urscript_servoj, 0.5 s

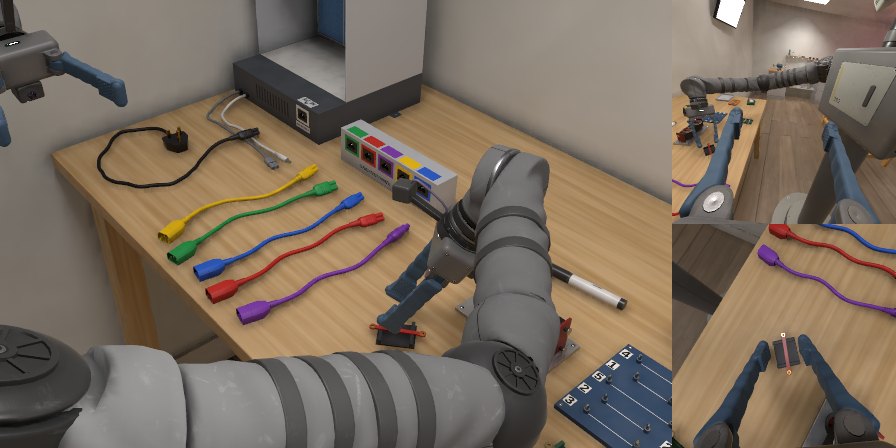R joints 63 33 -62 65 -120 108 -121, 598 -181 57, -19 46 -87, 93 38 0, 45. L joints 26 36 -2 113 -84 109 -84, 379 147 352, -29 -95 -7, -96 29 -2, 124. Camera -52 -549 756, 65 47 -60, 58 -81 -1
servoj([1.0949, 0.5725, -1.0786, 1.1287, -2.1012, 1.8859, -2.1055]) # right
rq_move(163) # right
servoj([0.4554, 0.6236, -0.0390, 1.9759, -1.4608, 1.9101, -1.4704]) # left
rq_move(0) # left

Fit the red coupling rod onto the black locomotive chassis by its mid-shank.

servoj([1.0943, 0.5662, -1.0866, 1.1124, -2.0992, 1.8848, -2.1267]) # right
servoj([0.4543, 0.6233, -0.0380, 1.9763, -1.4606, 1.9096, -1.4702]) # left
